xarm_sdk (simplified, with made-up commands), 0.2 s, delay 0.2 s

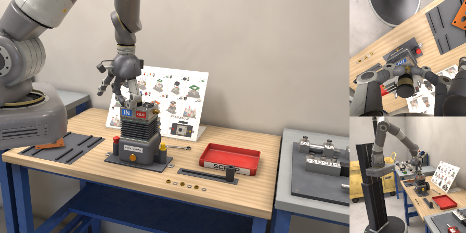R 397 215 995, -1 5 -100, -22 97 5, 11, tips 0 -18 158, 30 124 157, 0 16 160, -30 125 156. Base. Camera 46 -879 1354, 42 85 -33, 90 -43 4
arm.set_servo_cartesian([396.9, 214.9, 994.5, 176.9, 0.3, -167.4])
arm.set_gripper_position(59)
arm.move_thumb(0.0, -18.1, 157.7)
arm.move_index(30.3, 124.2, 157.2)
arm.move_middle(0.0, 15.9, 160.4)
arm.move_ring(-30.3, 125.1, 156.4)
base.move(0.0, 0.0, 0.0)

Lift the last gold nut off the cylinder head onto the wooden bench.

arm.set_servo_cartesian([396.3, 215.1, 994.3, 177.0, 0.3, -167.5])
arm.set_gripper_position(0)
arm.move_thumb(0.0, -11.2, 153.9)
arm.move_index(30.3, 117.3, 163.2)
arm.move_middle(0.0, 2.5, 153.2)
arm.move_ring(-30.3, 117.4, 163.1)
base.move(-0.1, 0.0, 0.0)
